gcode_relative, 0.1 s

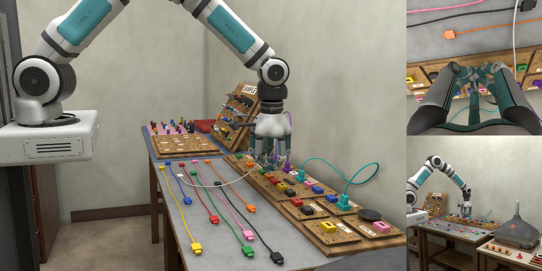R 618 -111 100, 3 4 -100, 88 47 5, 6, tips 0 -11 144, 14 0 141, 5 10 141, -6 9 141, -14 -2 141. Base. Camera 237 -888 373, 24 95 -22, 97 -24 0

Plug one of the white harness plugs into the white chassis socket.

G91 G1 X17.5 Y22.2 Z0.0 A0.2 B-0.1 C-5.8 S29.7
